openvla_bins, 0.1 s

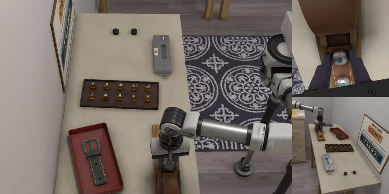R 67 207 1337, -4 63 78, -99 9 -12, 32. Camera 1990, 3 -63 -78

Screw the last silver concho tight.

128 128 127 129 104 98 64
